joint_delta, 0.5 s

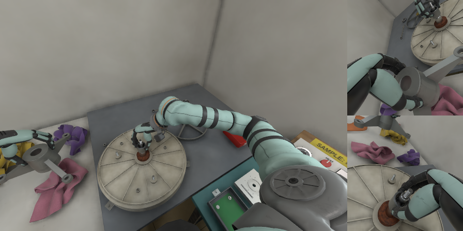R joints 45 55 -39 123 87 -77 58, 423 -99 129, -17 23 -96, 82 58 0, 26, tips 13 19 105, 21 57 106, 5 59 105. L joints 58 65 -38 106 113 -80 11, 492 186 192, 0 0 -100, -50 87 0, 52, tips 14 -7 104, 21 -72 105, 5 -71 105. Torso joints 278. Base. Head -30 38. Camera 116 -42 561, 62 -39 -68, -49 -87 5

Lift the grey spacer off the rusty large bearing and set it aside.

R586537522516605451554485t502520495i498489497m500492497 L502502501501502498502485t501462489i498520497m500519495 B500500500 E499500
